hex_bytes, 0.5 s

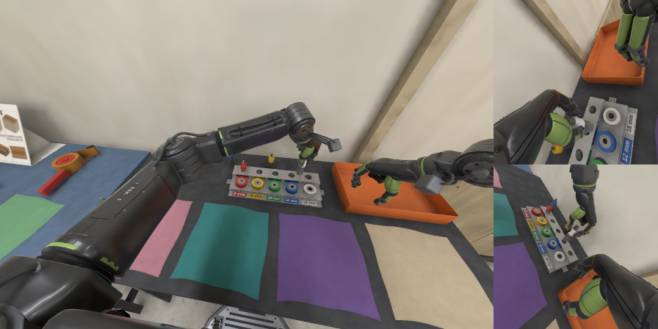R 343 380 287, 0 100 0, -41 0 91, 52, tips 15 13 125, 24 80 126, 6 81 126, -10 40 66, -21 39 59. L 204 399 431, -6 100 2, -76 -3 -65, 16, tips 15 -32 124, 23 -60 125, 5 -66 125, -10 -43 56, -22 -42 51. Base. Head 9 43. Camera 1398, 0 69 72, 100 0 0

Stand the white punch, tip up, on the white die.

7FD7FC8008008008007588008008008008008008008008008008008008008008008F45499D5800800800FE17E78138028008008007FF80D7F6800800800800800800800800800800800
